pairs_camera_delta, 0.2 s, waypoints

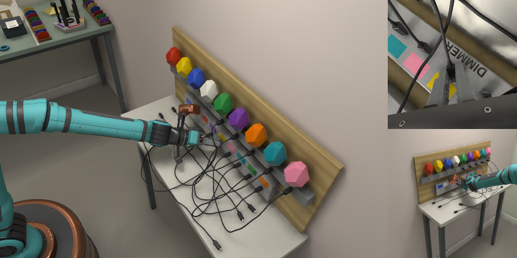R 83 57 1138, 93 19 32, -35 13 93, 11. Camera 1761, 0 -69 -72

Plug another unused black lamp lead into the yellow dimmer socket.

position x=-2 y=-3 z=+0 rotation rx=+0.0 ry=-0.1 rz=+0.0 grip=-11
